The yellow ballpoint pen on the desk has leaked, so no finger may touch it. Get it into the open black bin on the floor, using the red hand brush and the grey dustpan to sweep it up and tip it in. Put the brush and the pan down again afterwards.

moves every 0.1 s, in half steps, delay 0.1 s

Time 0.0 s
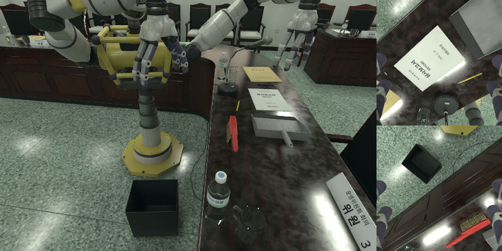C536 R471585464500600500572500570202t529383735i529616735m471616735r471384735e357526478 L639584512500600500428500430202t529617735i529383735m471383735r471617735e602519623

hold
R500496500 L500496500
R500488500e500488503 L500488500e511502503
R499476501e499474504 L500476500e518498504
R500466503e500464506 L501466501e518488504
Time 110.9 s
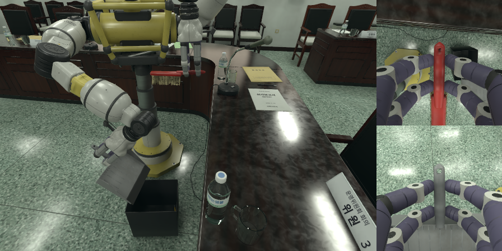C536 R394675428428568516522501598015t530480734i529521734m471522734r471480734e357569457 L506590490507600500493500400016t530520734i529479734m471479734r471520734e576458566

R500456500e497460500 L500454500e503460500
R501460501e499464501 L500460500e503460497
R500472500e499472501 L500472500e504466493
R499486499 L500486500
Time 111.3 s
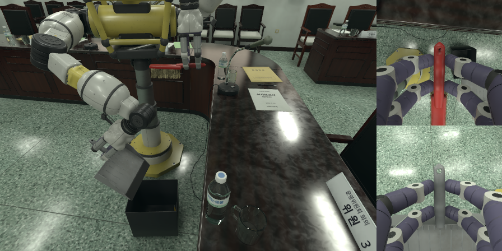C536 R394667429428568516522500598015t530480734i529521734m471522734r471480734e356561457 L506582490507600500493500400016t530520734i529479734m471479734r471520734e576448566

hold
hold
hold
hold
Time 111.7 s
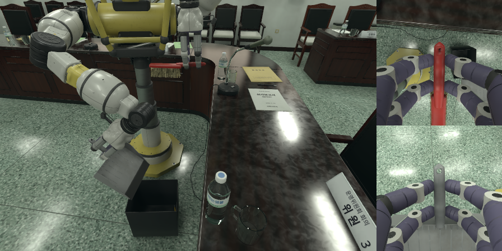C536 R394666428428568516522500598015t530480734i529521734m471522734r471480734e356559458 L506581490507600500493500400016t530520734i529479734m471479734r471520734e576446565

R501496501 L501496499
R506492503500500494500 L510498496501504501500e518516496
R509484506498500490500e486466495 L523500491501508501500e539534491
R514470511497498483500e473438490 L541504481500514503500e572564486
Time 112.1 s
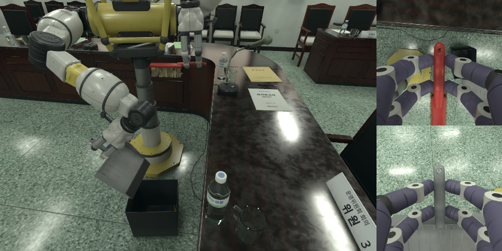C536 R395665429430569515522500598015t530480734i529521734m471522734r471480734e356558457 L508581489508600500490501400016t530520734i529479734m471479734r471520734e577447565

R523458517495498476500e452432489 L558506472500522503500e593586485
R530446524495500468500e425434488 L576510462500528503500e589586495
R531438525497500460500 L589512455500532503500e572572506
R533432526495500459500 L593510454500536500500e560560513
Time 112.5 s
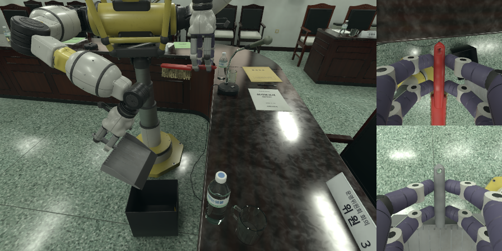C536 R401657433443581510519501598015t530480734i529521734m471522734r471480734e346545455 L522583482506600499473501404016t530520734i529479734m471479734r471520734e594462563

R534432528498500459500 L594510455499536499500e551558514
R534434528498500459500 L597510452499536499500e545554514
R534434528498500459500 L598510451499536499500e531538514
R539438529498500459500e415492507 L596510454497536497500
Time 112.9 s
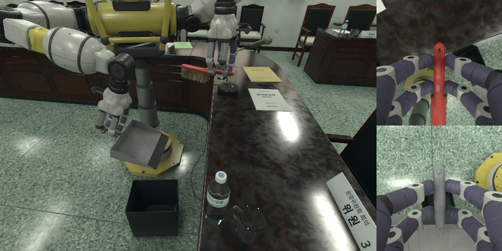C536 R409643439468595504517501599015t530480734i529521734m471522734r471480734e326533455 L542585472504600497447500415016t530520734i529479734m471479734r471520734e607476566

R544444526498500462500e427510507 L596508454499536496500
R557458522500500469500e458516503 L597510452499534496500
R571470519500500472500e492512500 L597510449500536497500
R588484519500500477500 L596510451499536499500
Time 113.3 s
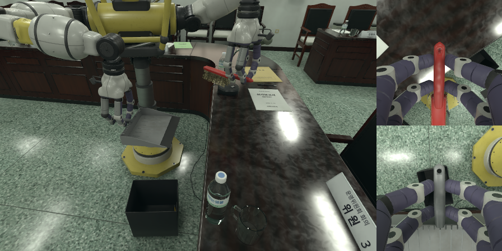C536 R421633444492600501516501599015t530480734i529521734m471522734r471480734e312532456 L563588462504600496426500433016t530520734i529479734m471479734r471520734e614486569

R599492519501500482500 L596510454497534497500
R608498519500500483500 L597512452499536496500
R613500516498498484500 L597518452499536496500
R610502516498498484500 L591526452497534497500
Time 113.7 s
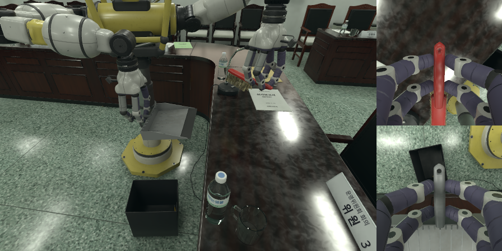C536 R443632448503600500515499599015t530480734i529521734m471522734r471480734e321535455 L584591451502600495410500456016t530520734i529479734m471479734r471520734e617493568

R610502516497500483500 L589532455497532497500
R609502514496500482500 L584542457497532497500e505530477
R610500516496498482500 L584550457497532497500e505534474
R612500517497498483500 L583558458497530497500e502532469
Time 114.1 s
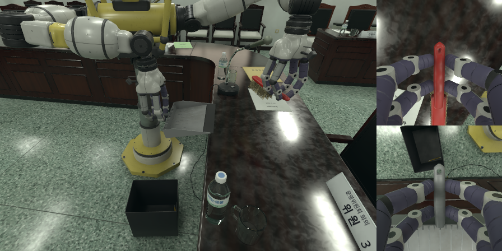C536 R467633451511599500514499599015t530480734i529521734m471522734r471480734e338538455 L603599442500600494402499479016t530520734i529479734m471479734r471520734e619499564

R613502516497500483500 L582556457497530497500e500530466
R608502513496500482500 L576556459497528497500e498528465
R608504513496500482500 L573558460497528494500e497530463
R602506510494500483500 L560562467497524494500
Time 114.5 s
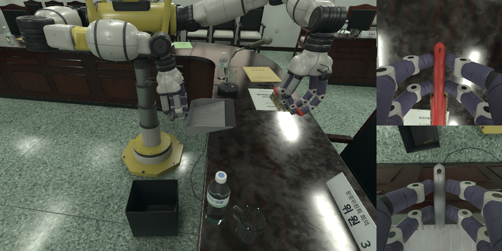C536 R491633455519598499513498599015t530480734i529521734m471522734r471480734e356542457 L620612434498600494400498502016t530520734i529479734m471479734r471520734e619507556

R593514507496500484500 L548568474497518497500
R581522503 L530562484497510497500e493512476
R569526498498500490500 L514552489499504496500e488498480
R552526495497500492500 L503534494499502496500e491494486
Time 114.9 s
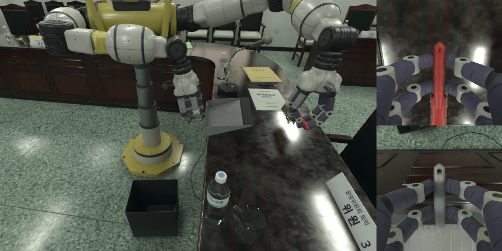C536 R511637456524597499513498599015t530480734i529521734m471522734r471480734e371546461 L630626429497600494401498514016t530520734i529479734m471479734r471520734e618513548

R540524494 L499520496e496496493
R527518495 L497508497e497496500
R516510496 Le499500499
R506504497
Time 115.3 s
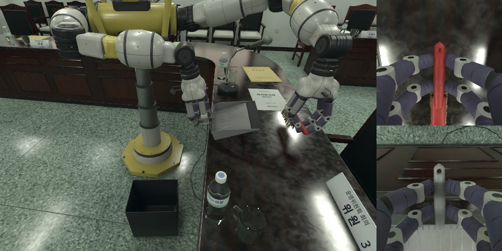C536 R519642455526597498513498599015t530480734i529521734m471522734r471480734e380550464 L630631428499600493401500514016t530520734i529479734m471479734r471520734e617513547

L500496500501500499500
hold
R500498500499500496500
hold
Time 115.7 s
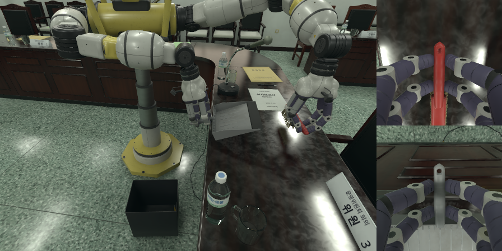C536 R519642455526596497513499599015t530480734i529521734m471522734r471480734e380551465 L630631428499600492401500514016t530520734i529479734m471479734r471520734e617513547

Rt500516494r501527488
R500502500 L499502501
R500506500 L499504501503500497500
R500510500 L500510500
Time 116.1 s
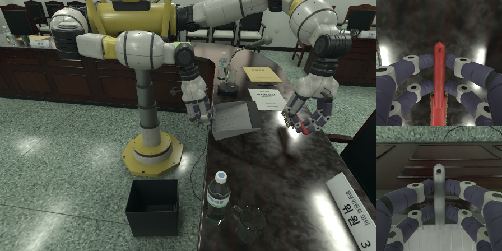C536 R520643455527596497513499599016t530480734i529521734m471521734r471480734e379551464 L630631428499600492401501514016t530520734i529479734m471479734r471520734e617513547

R500514500 L499512499503500500500
R500518500 L499518501
R501520501 L500518500
R500516500 L500518500
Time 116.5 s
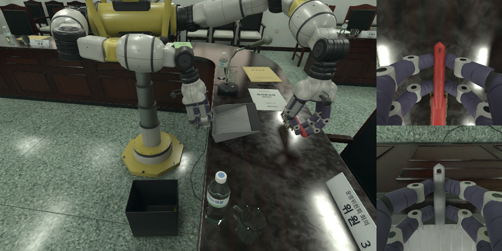C536 R520647455527596497513499599016t530480734i529521734m471521734r471480734e380553465 L630635428500600493401501514016t530520734i529479734m471479734r471520734e617514546

R500514500 L500516500e494496494
R500510497 L500510500e491488494
R500506500 L500504500e491488494
R500502500 Le493492493
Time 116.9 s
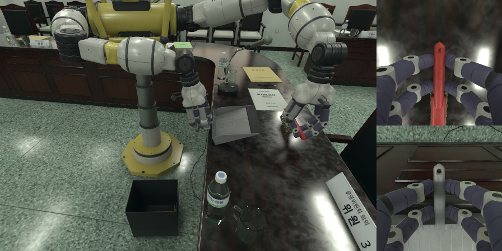C536 R520650455527596497513499599016t530480734i529521734m471522734r471480734e380555465 L630638428500600493401501514016t530520734i529479734m471479734r471520734e616514544

hold
hold
hold
Ri500472487m500505499r500495499
hold
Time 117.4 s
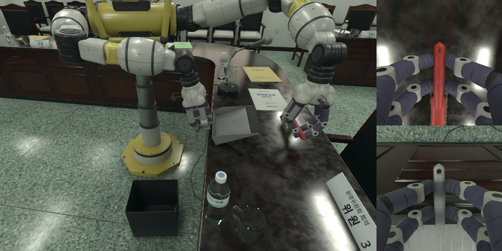C536 R520650455527596497513500599016t530480734i529521734m471522734r471480734e380555465 L630638428500600493401501514016t530520734i529479734m471479734r471520734e616513544

Rm500505499r500495499
Rm500507500r500494500
Rm500504501r500493501
Rr500495501
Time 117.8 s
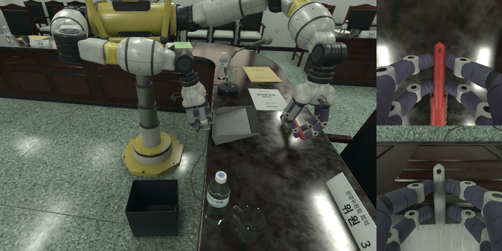C536 R520650455528596497513500599016t530480734i529521734m471528733r471475733e379555465 L630638428500600493401501514016t530520734i529479734m471479734r471520734e616513544

hold
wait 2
R500498500 L500500500500500500500t500491497i500514495m500514495r500486495
R500494500 Lt500501500i500501500m500501500r500499500
R500490500500500497500 Lt500502500i500498500m500498500r500502500
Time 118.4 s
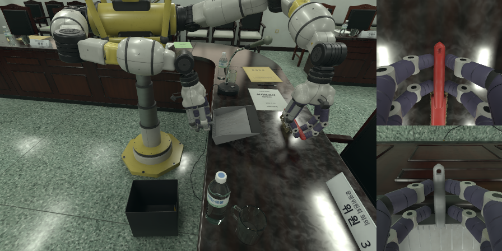C536 R520650455528596497513499599016t530480734i529521734m471530734r471470734e379555465 L630638428500600492401501514016t530521734i529479734m471479734r471521734e616513544

R501486499 Lt500504500i500496500m500496500r500504500
R503484500500500494500 Lt500510500i500490500m500490500r500510500
R504482499 Lt500515500i500484500m500484500r500516500
R501484499500500494500 Lt500511500i500488500m500488500r500512500
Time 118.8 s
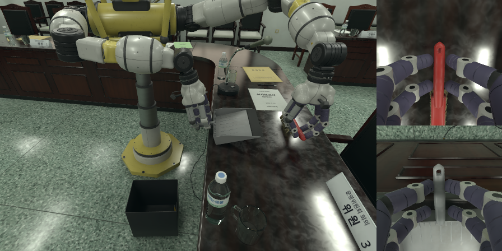C536 R520647455530595496513500599016t530480734i529521734m471530734r471470734e378554464 L630638428500600493401501514028t530527735i529474734m471474734r471526734e616513544

R501486499 Li500494500m500494500r500506500
R503486500501500496500
R506486500501500496500
R504486499500500494500
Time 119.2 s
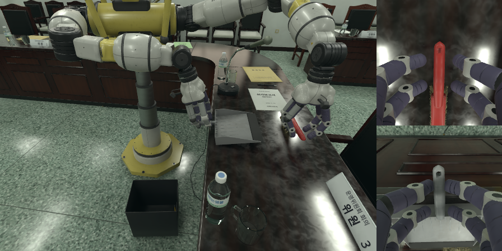C536 R521643455533594496513499599016t530480734i529521734m471530734r471470734e376553463 L630638428500600493401501514050t530538735i529462734m471462734r471538735e616513544

R504488499 L500498500
R504490499500502497500 L500490500
R508492500499500496500 L500482500
R514492500499500493500 L500468500
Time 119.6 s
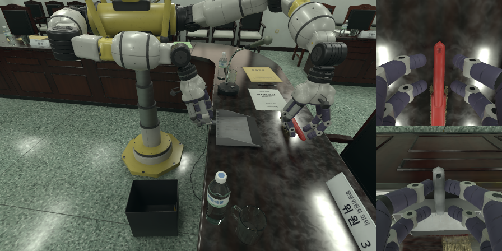C536 R522640455535594496513499599016t530480734i529521733m471530734r471470734e375552463 L630637428500600493401501514050t530538735i529462734m471462734r471538735e616513544

R520494497500500492500 L500454500
R530498495500500489500 L500436500
R538498495500500486500 L500422500
R541498495497500486500 L500412500
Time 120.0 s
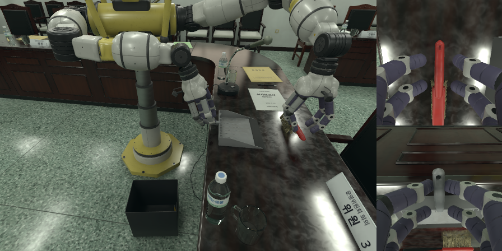C536 R526639454539592496513499599016t530479734i529521733m471530734r471470734e376553463 L630630428500600493401501514050t530538735i529462734m471462734r471538735e616509547

R542498494496500484500 L500406500
R541498495497500483500 L500410500
R542498494498502484500 L499414499
R541498492498502484500 L499436499
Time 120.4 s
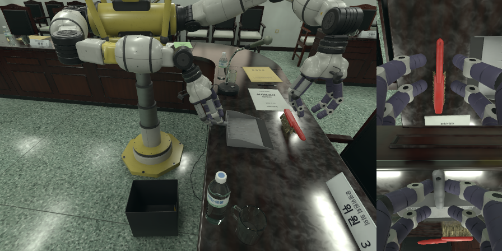C536 R536638453549587495512499599016t530479734i529521733m471530734r471470734e378557464 L630608428500600492401501514050t530538735i529462734m471462734r471538735e614501550

R538498495498500484500e511512503 L500458500
R527500498498500487500 L500484500
R517500497
R507500499 L500502500
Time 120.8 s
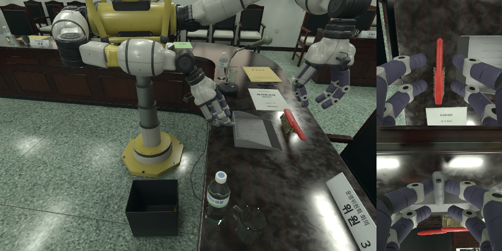C536 R544638452555583494513499599016t530479734i529521733m471530734r471470734e380560465 L630598428500600492401501514050t530538735i529462734m471462734r471538735e613498550

R503500497499500496500
hold
hold
R500500500500500503500t500513495i500479491
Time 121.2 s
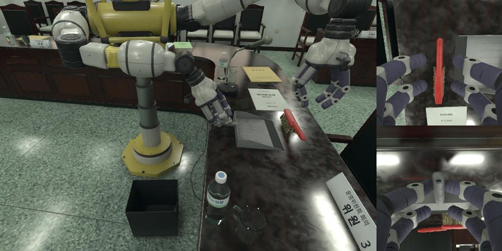C536 R546638452558581493513499599016t530479734i529520733m471530734r471470734e380560465 L630598428500600493401501514050t530538735i529462734m471462734r471538735e613498550

Rt500504498i500493497
Rt500499500i500501500m500501500r500499500
Rt500497500i500503500m500504500r500496500
Rt500496500i500505500m500506500r500494500
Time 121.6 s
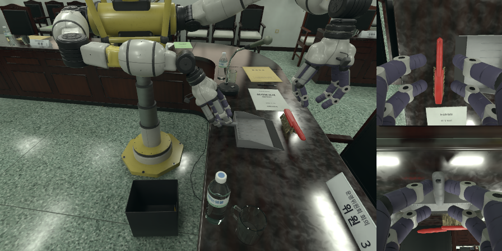C536 R546638452557582493513499599018t530478735i529522733m471530734r471470734e380560465 L630598428500600493401501514050t530538735i529462734m471462734r471538735e613498550

Rt500483499i500518500m500514500r500486500
Rt500483500i500517501m500509501r500491501
Rt500489500i500512501m500503500r500497500
Rr500502500
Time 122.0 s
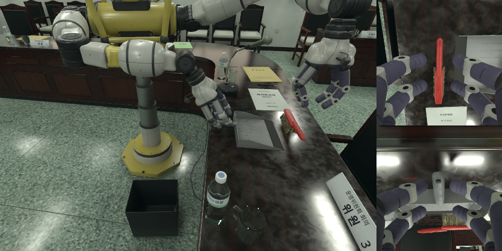C536 R546638452557582493513499599049t530462734i529537734m471542734r471458734e380560465 L630598428500600493401501514050t530538735i529462734m471462734r471538735e613498550

Ri500501500m500498500r500502500
hold
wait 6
R497496500
R493490501
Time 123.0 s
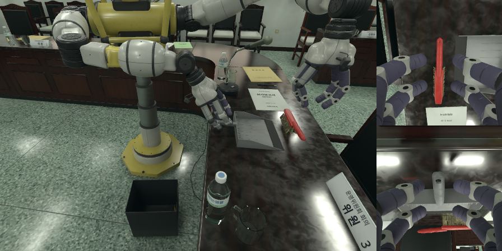C536 R546638452557582493513499599055t530459734i529540734m471540735r471460734e380560465 L630598428500600493401501514050t530538735i529462734m471462734r471538735e613498550

R484478502
R477466503
R468454505
R462446505
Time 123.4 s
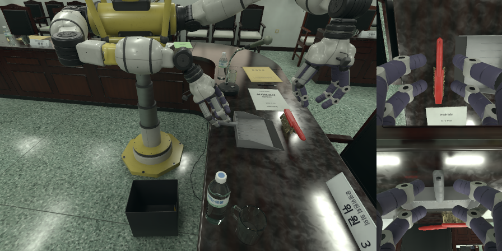C536 R543634452557582493513500599055t530459734i529540734m471540735r471460734e377557464 L630598428500600493401501514050t530538735i529462734m471462734r471538735e613498550

R456432505
R449426506
R448424505
R452430506
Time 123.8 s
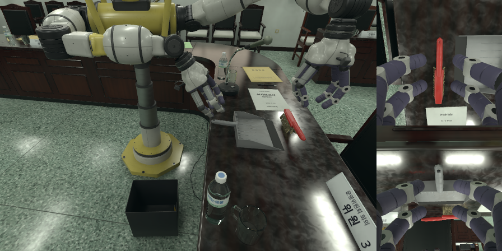C536 R533619453557582492513500599055t530459734i529540734m471540735r471460734e366549460 L630598428500600493401501514050t530538735i529462734m471462734r471538735e613498550

R465448505
R477466503
R490486502
hold
